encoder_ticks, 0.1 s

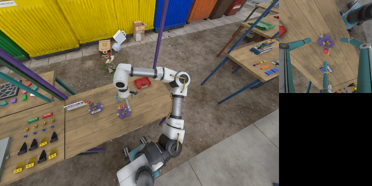R joints 129 41 -99 103 -63 97 130, 451 -110 265, 1 0 -100, -36 93 0, 109, tips 0 -61 200, 53 31 200, -53 30 199. Torso joints 283. Camera 117 -41 952, 45 -25 -86, -49 -87 0
3512,2517,924,3216,1328,3157,3527,109,0,-61,200,53,31,200,-53,30,199,283

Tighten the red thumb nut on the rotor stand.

3518,2526,927,3222,1334,3168,3525,110,0,-61,200,54,31,200,-53,30,199,283
